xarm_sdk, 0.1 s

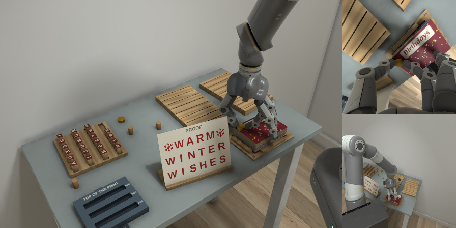R 277 -328 67, 0 0 -100, -98 22 0, 18, tips 0 -22 175, 30 95 176, 0 19 177, -30 96 176. Base. Camera 445 464 692, 5 -80 -60, -100 -4 -2
arm.set_servo_cartesian([277.1, -328.1, 67.3, -179.8, 0.0, -102.8])
arm.set_gripper_position(100)
arm.move_thumb(0.0, -22.1, 174.9)
arm.move_index(30.3, 94.5, 176.1)
arm.move_middle(0.0, 19.2, 177.2)
arm.move_ring(-30.3, 95.9, 175.9)
base.move(0.0, 0.0, 0.0)

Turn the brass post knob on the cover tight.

arm.set_servo_cartesian([276.2, -327.9, 67.0, -179.9, 0.0, -102.5])
arm.set_gripper_position(107)
arm.move_thumb(0.0, -23.7, 175.0)
arm.move_index(30.3, 95.3, 175.7)
arm.move_middle(0.0, 20.8, 177.2)
arm.move_ring(-30.3, 95.2, 176.0)
base.move(0.2, 0.0, 0.0)
